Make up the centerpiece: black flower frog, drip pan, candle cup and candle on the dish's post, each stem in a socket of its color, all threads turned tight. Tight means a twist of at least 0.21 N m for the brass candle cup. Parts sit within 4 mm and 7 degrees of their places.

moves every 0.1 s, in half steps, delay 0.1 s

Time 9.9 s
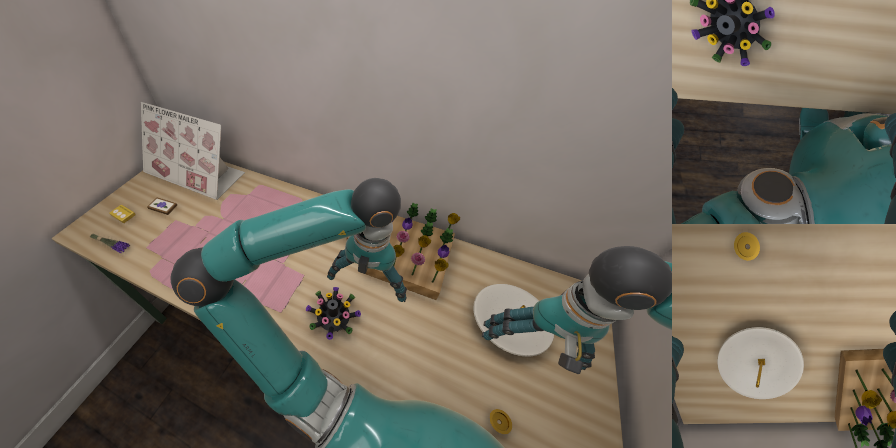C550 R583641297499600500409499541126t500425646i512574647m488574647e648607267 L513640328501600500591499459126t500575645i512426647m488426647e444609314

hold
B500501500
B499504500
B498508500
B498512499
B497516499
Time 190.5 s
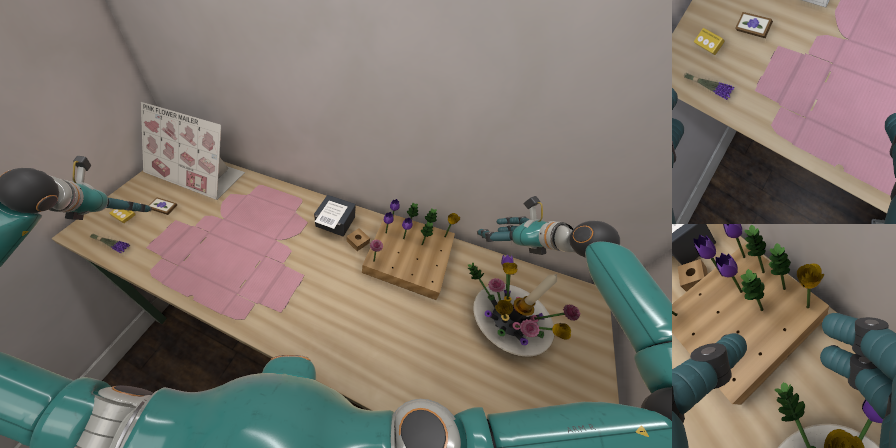C550 R595658377468565568592506538048t500467646i512532646m488531646e607617263 L365628376484576563598522498126t500575645i512426647m488426647e336621287

R414554555522504500500e499512543
R430562556517504500500
R444562554514502500500
R467556538509502501500
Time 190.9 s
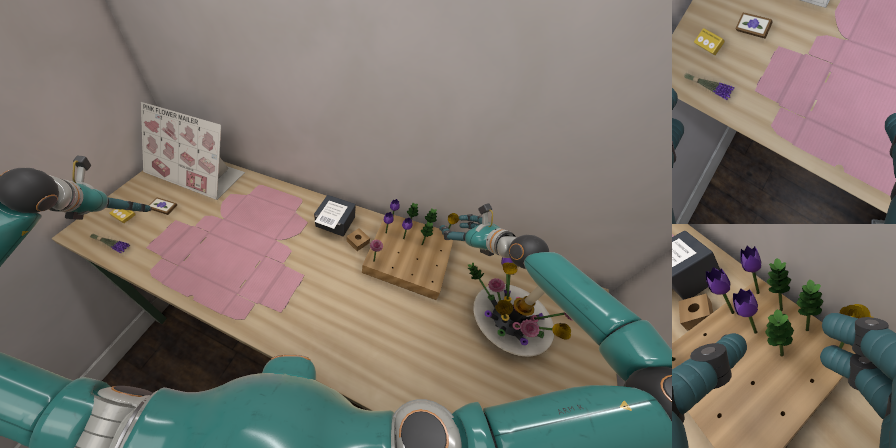C550 R577668389469554579593501536048t500467646i512532646m488531646e607619271 L365628376484576563598522498126t500575645i512426647m488426647e336620287

R487534523
R496516509503500499500
R499506502
hold
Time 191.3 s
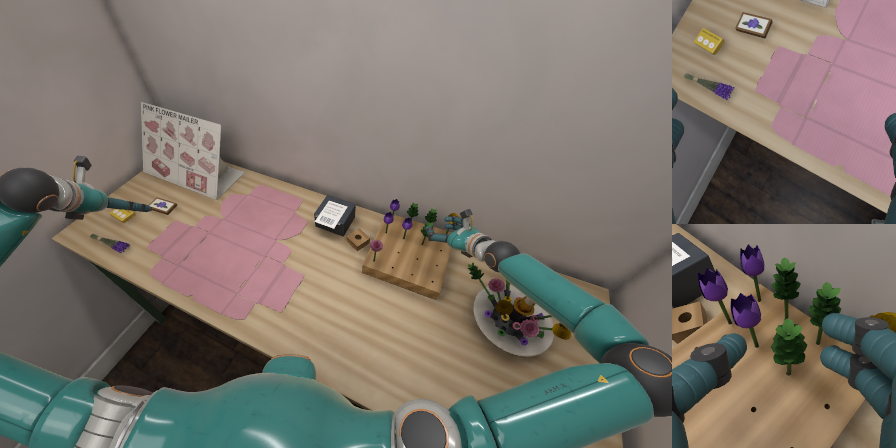C550 R572677395469550581593500536048t500467646i512532646m488531646e607623279 L365628376484576563597522498126t500575645i512426647m488426647e336620287

hold
R499508504t500504500i500496500m500497500
R498516511t500504499i500498500m500498500
R497526515t500512497i500491499m500491499
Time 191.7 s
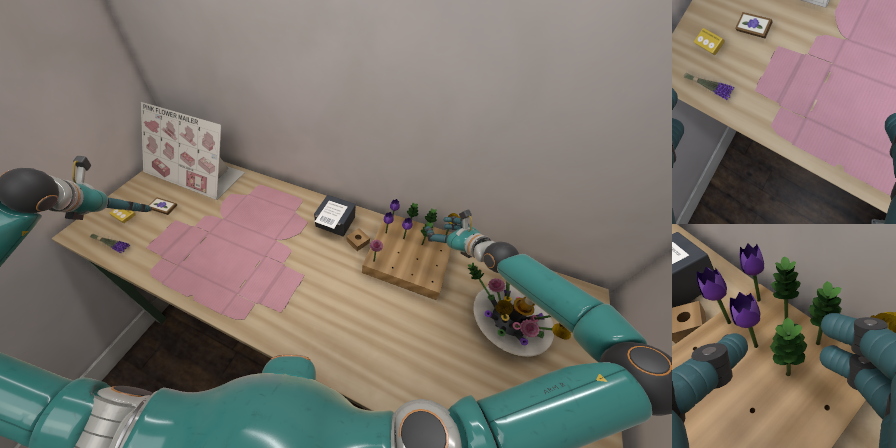C550 R572678395469550581593500536045t500469646i512530646m488530646e607623279 L365628376484576563598522498126t500575645i512426647m488426647e336620287

R495530518t500503500i500498500m500499500
R494534520t500510498i500492499m500492499
R494536520t500495502i500502501m500502501
R494536520t500495501
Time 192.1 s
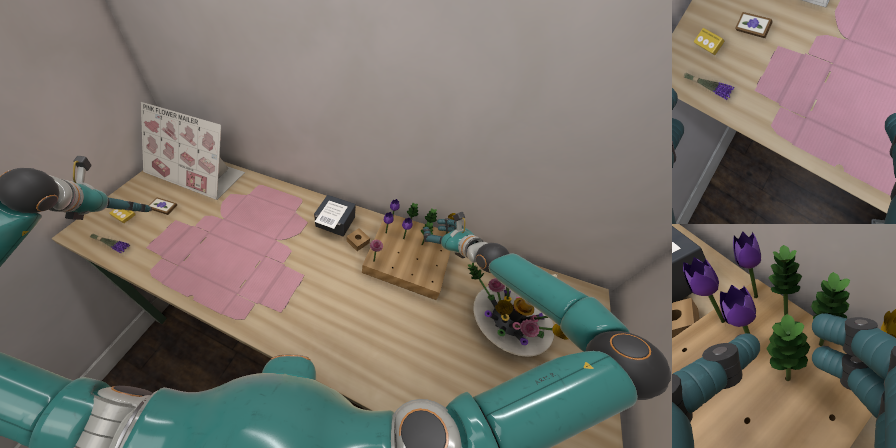C550 R570685399469550581593500536030t500478644i512524646m488525646e606626284 L365628376484576563598522498126t500575645i512426647m488426647e336620287

R495532518e492504529
R496526517e489500526
R498518513
R498510506
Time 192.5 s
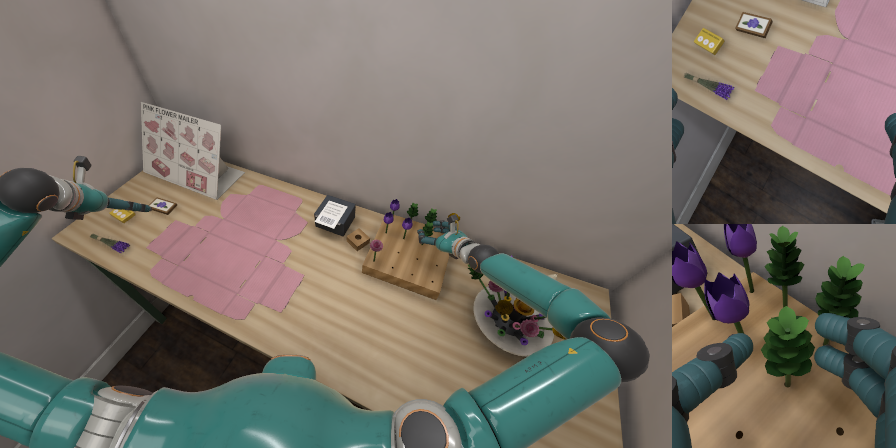C550 R569691403469550581593500536039t500471645i512528647m488528647e604627290 L365628376484576563597522498126t500575645i512426647m488426647e336620287

hold
hold
hold
R502500501
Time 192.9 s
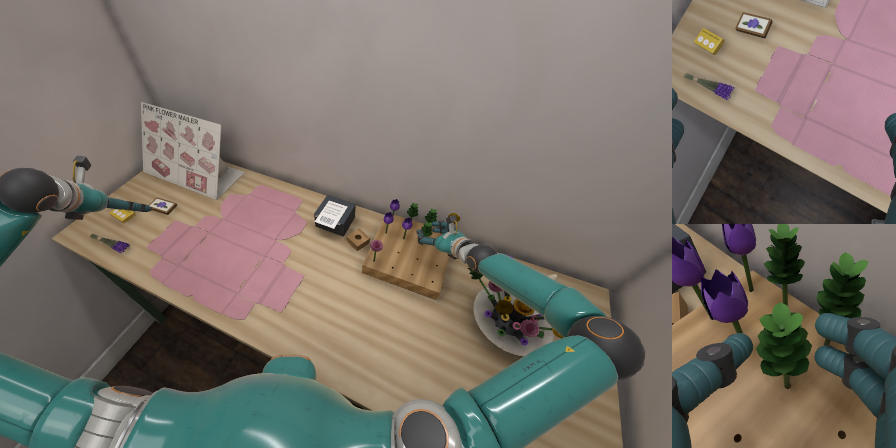C550 R569692403469550581593500536040t500471645i512528647m488528647e603628291 L365628376484576563598522498126t500575645i512426647m488426647e336620287

Rt500504500i500495500m500496500
Rm500495500
Rt500504500i500494500m500495500
Rt500504500i500494500m500495500
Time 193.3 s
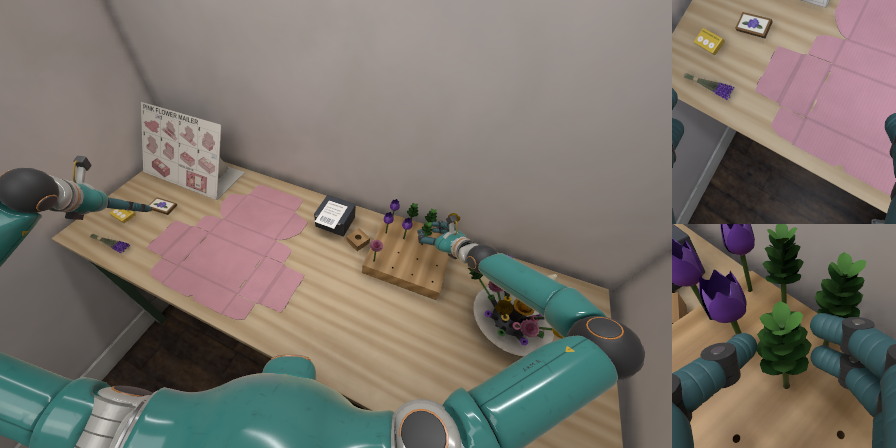C550 R569692404469550581593500536033t500474645i512524647m488524647e603628291 L365628376484576563598522498126t500575645i512426647m488426647e336620287

Rt500499500i500495500m500499500
Rt500499500i500494500
Rt500502499i500499499m500498499
Rt500506499i500499499m500496499
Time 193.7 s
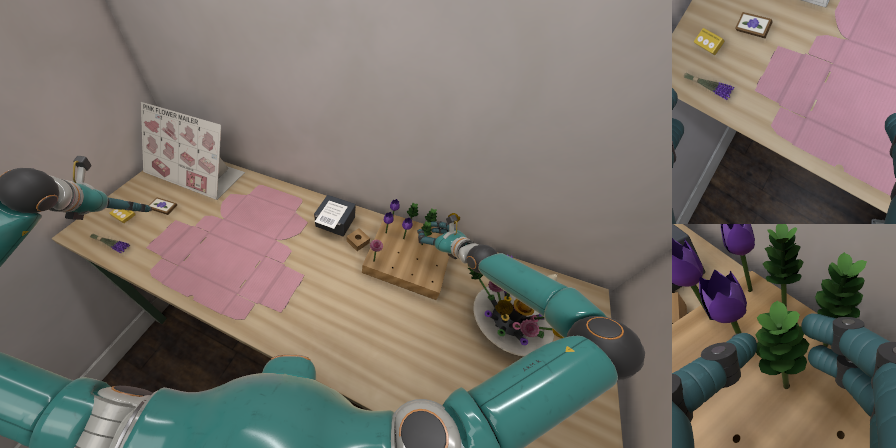C550 R569692404469550581593500536030t500474645i512519647m488523647e603628291 L365628376484576563598522498126t500575645i512426647m488426647e336620287

R500498500
R500484500t500504499
R500466500i500497499
R498434499
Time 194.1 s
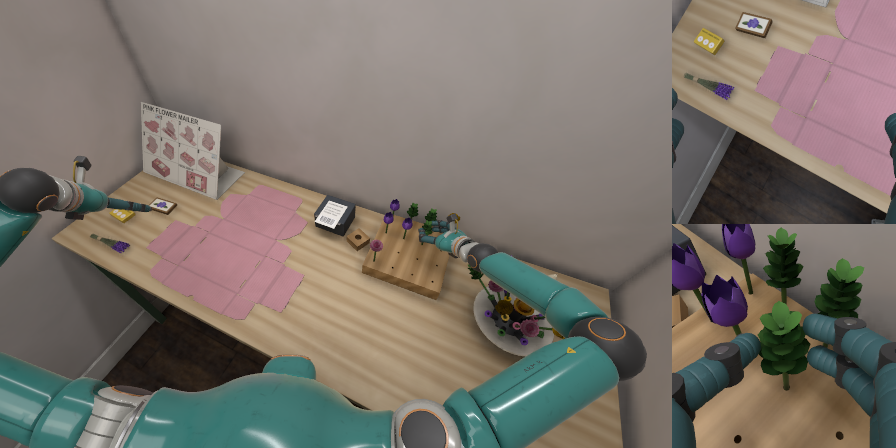C550 R569690404469550581593500536028t500476645i512520647m488523647e604628291 L365628376484576563598522498126t500575645i512426647m488426647e336620287

R497414493499498497500
R496424471495492487500
R494452445491484474500
R490476420489476466500
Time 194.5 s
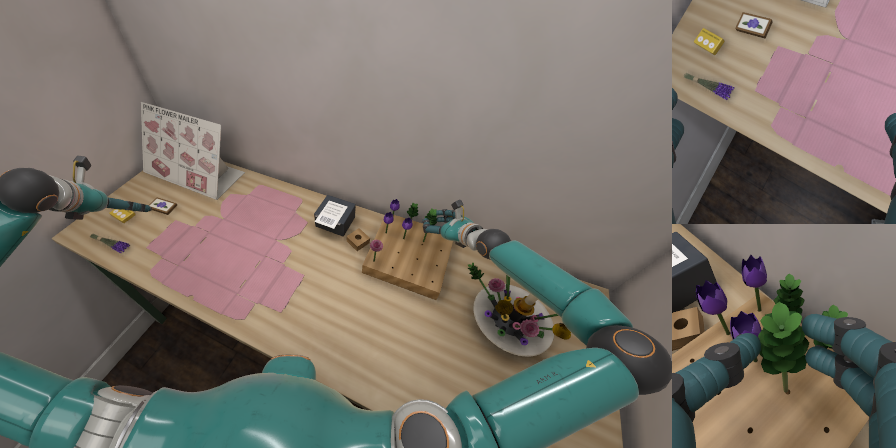C550 R568675399470554578592494539027t500476645i512520646m488522647e605622285 L365628376484576563598522498126t500575645i512426647m488426647e336620287

R487490406488470460500
R486500400486464457500
R486504400483460457500
R488508404482458459500
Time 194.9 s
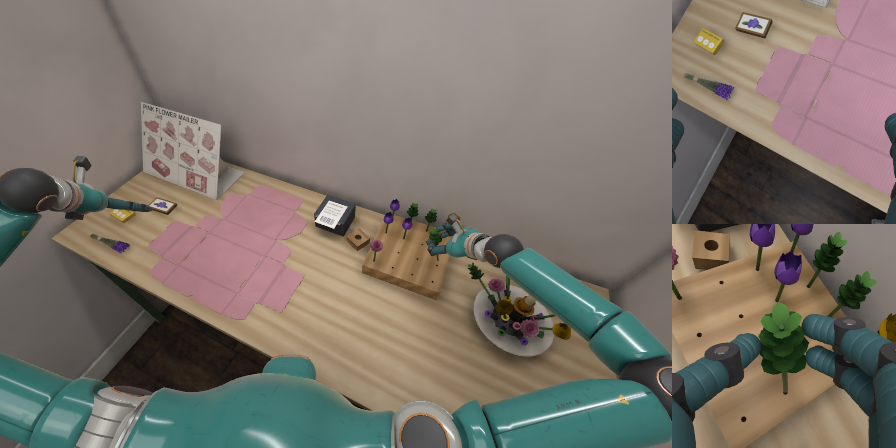C550 R566673376472571564572471563027t500476645i512519646m488522647e607617269 L365628376484576563598522498126t500575645i512426647m488426647e336620287

R490508406481454460500
R493510405482450463500
R496512407481448465500
R500514408481446468500
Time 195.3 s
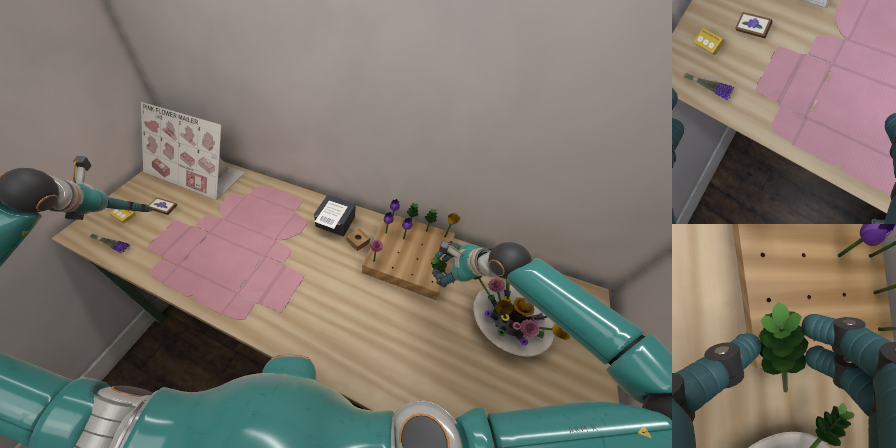C550 R564675358475584548541464584027t500477645i512519646m488521647e607616262 L365628376484576563598522498126t500575645i512426647m488426647e336620287

R506512410480446472500
R512514409478444475500
R516516409477442477500
R522516411476442481500
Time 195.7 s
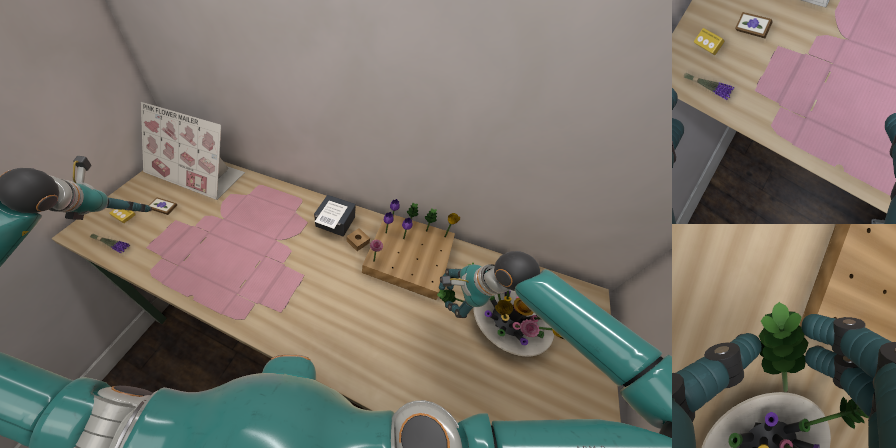C550 R566678338479594525496473596027t500477645i512519646m488521647e607615255 L365628376484576563598522498126t500575645i512426647m488426647e336620287

R531516412479444485500
R542520415478446490500e496502461
R552522417478448492500e495506465
R558524433482454495500
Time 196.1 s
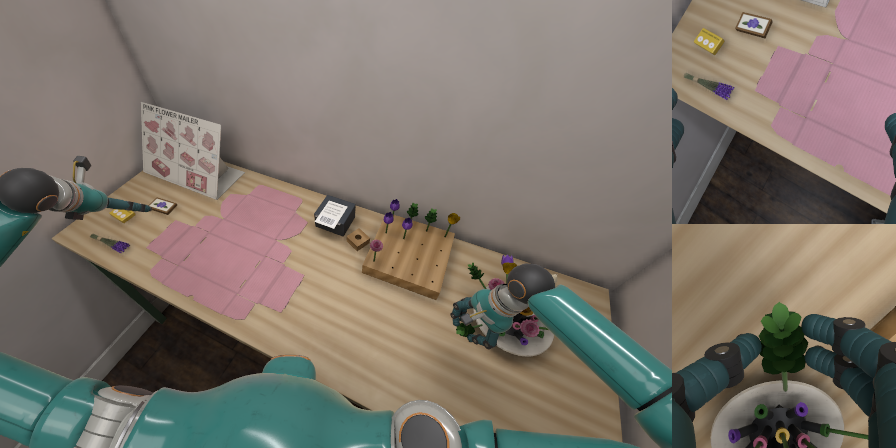C550 R574683318483599502456490589027t500477645i512519646m488521647e606615247 L365629376484576563598522498126t500575645i512426647m488426647e336621287

R560524449483460496500
R543520469487474498500
R523510491494488498500
R509506501498494499500
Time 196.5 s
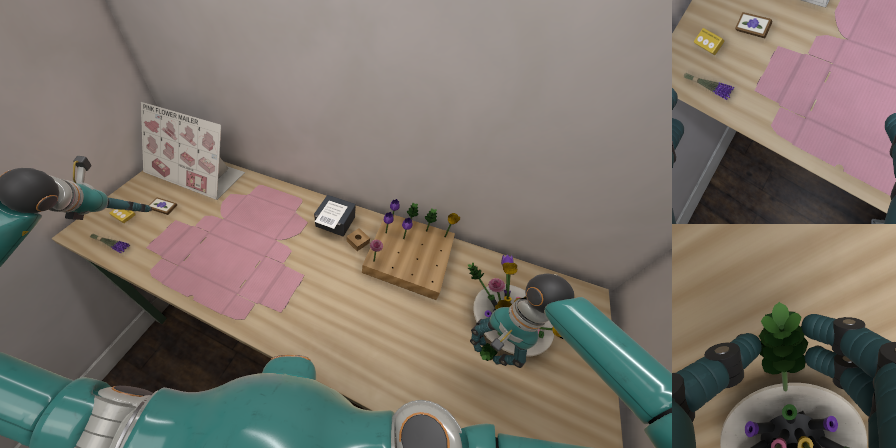C550 R585687309486598489435500576027t500477645i512519646m488521646e605615242 L365628376484576563598522498126t500575645i512426647m488426647e336621287

hold
hold
hold
R505500503501500498500
R510502507504498498500
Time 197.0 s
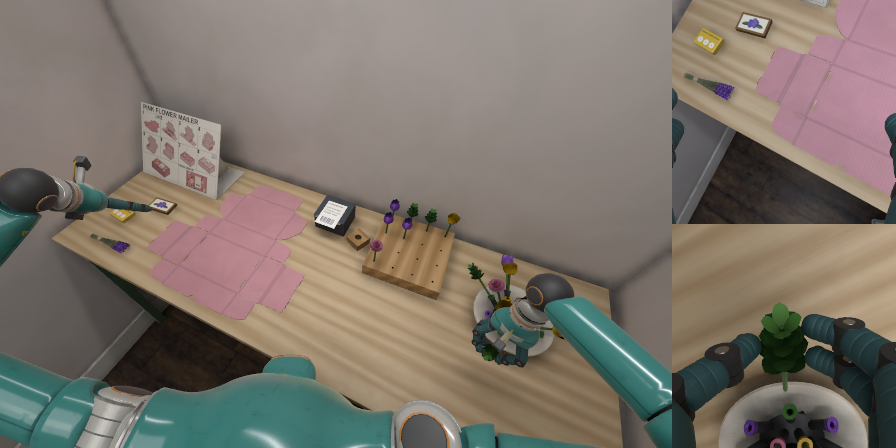C550 R586687309487598488434500575027t500477645i512519646m488521646e605615243 L365628376484576563598522498126t500575645i512426647m488426647e336620287

R515504510509496497500
R518506510512496494500
R518508512509496494500
R515510513505498496500
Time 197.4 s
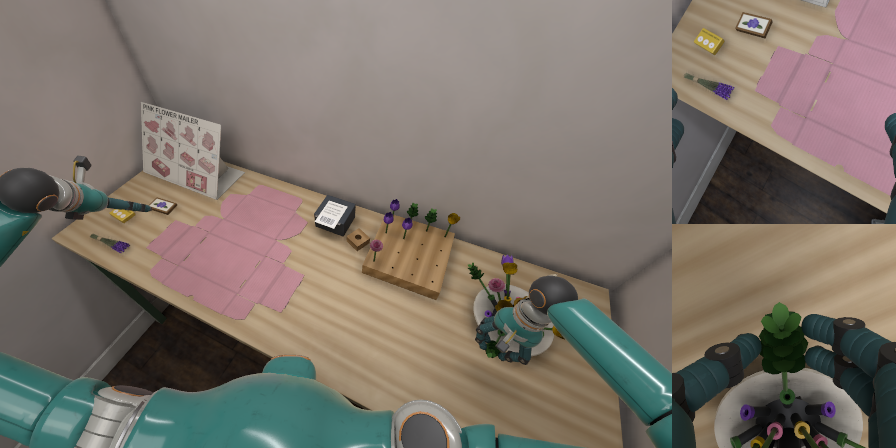C550 R589688311491599494432498573027t500477645i512519646m488521646e605615242 L365628376484576563598522498126t500575645i512426647m488426647e336620287

R512512511
R510510507
hold
R502502501
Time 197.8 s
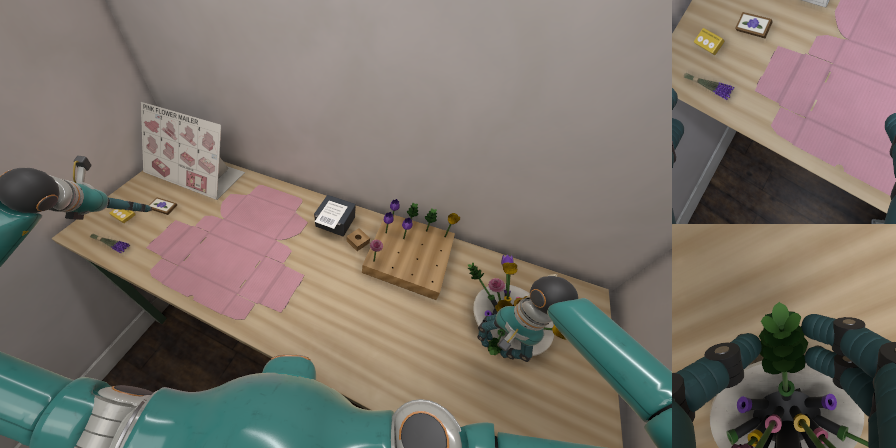C550 R592691313492600496432498573027t500477645i512519646m488521646e605615243 L365628376484576563598522498126t500575645i512426647m488426647e336620287

hold
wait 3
R505506506
R514514512
R517518514
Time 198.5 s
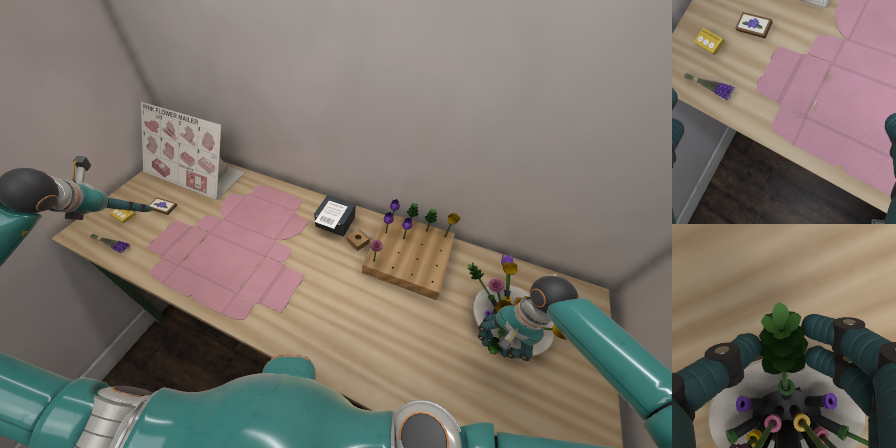C550 R592692314492600496432497573027t500477645i512519646m488521646e605615244 L365628376484576563598522498126t500575645i512426647m488426647e336620287

R514516515
R509510508
hold
R500500500
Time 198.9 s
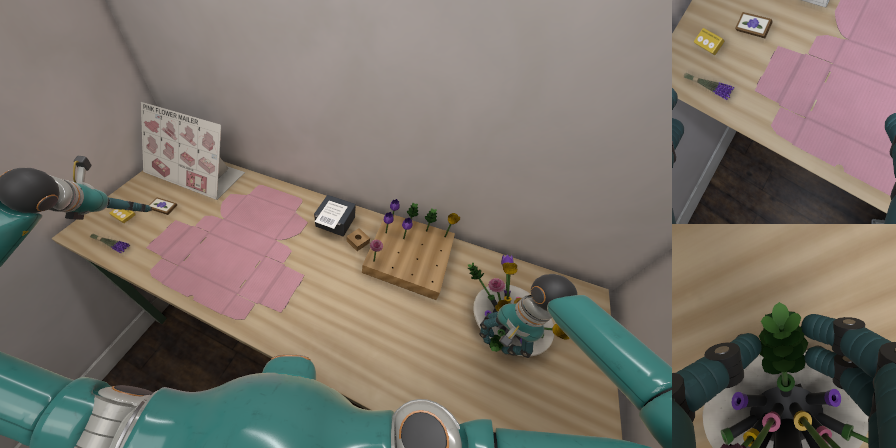C550 R595694317492600496432497573027t500477645i512519646m488521646e606615247 L365628376484576563598522498126t500575645i512426647m488426647e336620287

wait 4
Rt500501500i500499500
R500498500m500499500
Rt500499500i500501500m500501500
R500496500t500498500i500502500m500503500
R502484501t500496500i500504500m500504500
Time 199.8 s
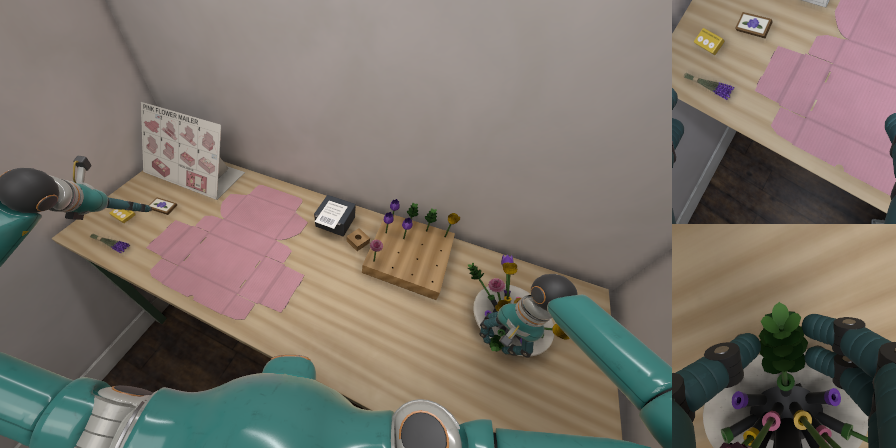C550 R595694317492600496432498573027t500476645i512519647m488521647e606615247 L365628376484576563598522498126t500575645i512426647m488426647e336620287

R503468502502500501500t500494500i500509500m500507500
R503442507503504502500i500509500m500507500
R500424514506512502500t500496500
R487424537511528505500
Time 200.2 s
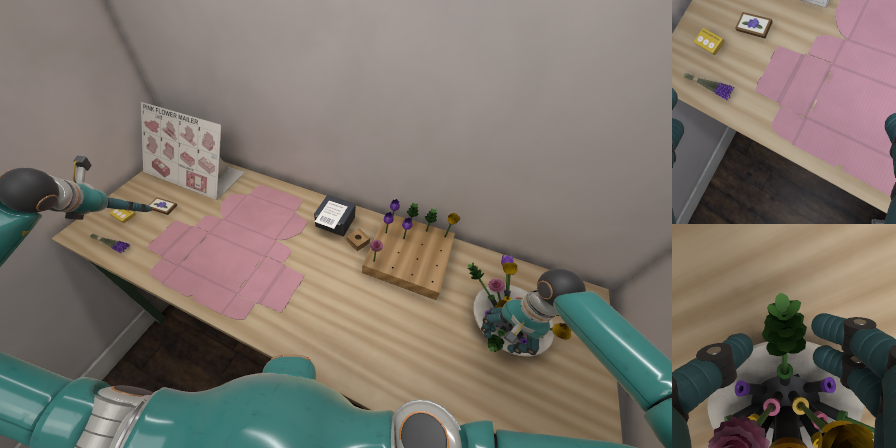C550 R595687317491600497432496574040t500471645i512527647m488528647e606615245 L365628376484576563598522498126t500575645i512426647m488426647e336620287

R475432561516544509500
R468446575519552511500i500501500
R464460580521554515500
R463472582522556518500
